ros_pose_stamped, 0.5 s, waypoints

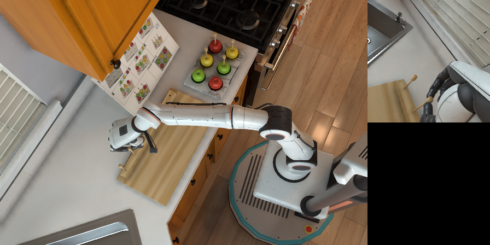R 720 219 128, 0 1 -100, 87 49 1, 0, tips 24 50 154, 26 79 156, 9 61 96, -14 58 86, -30 58 77. Base. Camera 274 475 1460, 19 -30 -93, -93 -35 -8
pose: {position: {x: 0.7198, y: 0.2194, z: 0.1279}, orientation: {x: -0.505, y: -0.863, z: -0.004, w: 0.000}}
gripper: {position: 0.0000}
thumb: {thumb_x: 0.0243, thumb_y: 0.0504, thumb_z: 0.1539}
index: {index_x: 0.0262, index_y: 0.0793, index_z: 0.1557}
middle: {middle_x: 0.0093, middle_y: 0.0615, middle_z: 0.0957}
ring: {ring_x: -0.0140, ring_y: 0.0576, ring_z: 0.0856}
little: {little_x: -0.0300, little_y: 0.0579, little_z: 0.0768}
base: {forward: 0.0000, left: 0.0000, turn_left: 0.000}

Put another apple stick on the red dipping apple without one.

pose: {position: {x: 0.7035, y: 0.1877, z: 0.1776}, orientation: {x: -0.504, y: -0.863, z: -0.004, w: 0.001}}
thumb: {thumb_x: 0.0263, thumb_y: 0.0610, thumb_z: 0.1488}
index: {index_x: 0.0280, index_y: 0.0697, index_z: 0.1508}
middle: {middle_x: 0.0093, middle_y: 0.0626, middle_z: 0.0901}
ring: {ring_x: -0.0139, ring_y: 0.0588, ring_z: 0.0803}
little: {little_x: -0.0304, little_y: 0.0593, little_z: 0.0727}
